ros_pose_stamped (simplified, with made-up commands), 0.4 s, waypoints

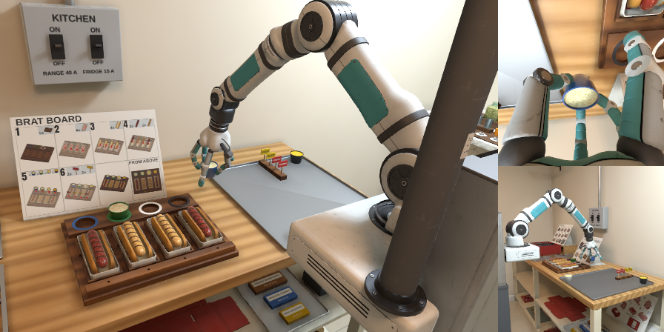R 709 106 123, 21 6 -98, 83 52 21, 51, tips 0 -33 147, 94 -31 143, 20 26 147, -20 27 147, -97 -32 142. Base. Camera -286 631 688, 74 -51 -44, -53 -84 9
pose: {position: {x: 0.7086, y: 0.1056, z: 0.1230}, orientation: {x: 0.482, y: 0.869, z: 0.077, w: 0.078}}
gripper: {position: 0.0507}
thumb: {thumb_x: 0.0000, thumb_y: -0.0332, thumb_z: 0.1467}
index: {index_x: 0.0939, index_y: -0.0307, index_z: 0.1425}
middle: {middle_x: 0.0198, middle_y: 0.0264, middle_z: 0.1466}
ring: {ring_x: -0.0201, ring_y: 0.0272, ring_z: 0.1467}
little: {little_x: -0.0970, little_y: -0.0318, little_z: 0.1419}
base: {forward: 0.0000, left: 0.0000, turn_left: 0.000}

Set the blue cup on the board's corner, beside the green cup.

pose: {position: {x: 0.6997, y: 0.2555, z: 0.1160}, orientation: {x: 0.444, y: 0.889, z: 0.082, w: 0.073}}
gripper: {position: 0.0358}
thumb: {thumb_x: 0.0000, thumb_y: -0.0255, thumb_z: 0.1441}
index: {index_x: 0.0935, index_y: -0.0306, index_z: 0.1427}
middle: {middle_x: 0.0154, middle_y: 0.0212, middle_z: 0.1444}
ring: {ring_x: -0.0155, ring_y: 0.0214, ring_z: 0.1445}
little: {little_x: -0.1013, little_y: -0.0326, little_z: 0.1392}
